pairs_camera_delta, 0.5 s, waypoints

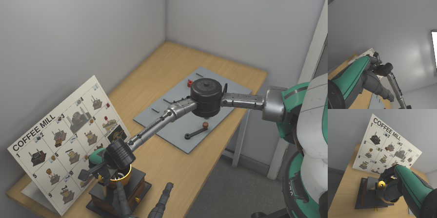R -188 210 1096, 0 74 67, -63 -52 57, 23, tips 15 26 125, 24 64 125, 6 65 126, -10 41 58, -22 40 53. L -46 181 828, 6 -80 60, 99 -3 -13, 96, tips 15 12 123, 21 -106 124, 4 -106 125, -13 -107 122, -28 -104 102. Base. Camera 1096, 0 -73 -69

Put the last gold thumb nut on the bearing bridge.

R: position x=+0 y=+1 z=-1 rotation rx=+1.0 ry=-9.2 rz=-8.6 grip=+6 thumb thumb_x=+0 thumb_y=-3 thumb_z=+0 index index_x=+1 index_y=+4 index_z=+0 middle middle_x=+0 middle_y=+3 middle_z=+0 ring ring_x=+0 ring_y=+0 ring_z=-2 little little_x=+0 little_y=+1 little_z=+0 | L: position x=+0 y=+0 z=+0 | base forward=+0 left=+0 turn_left=+0.0
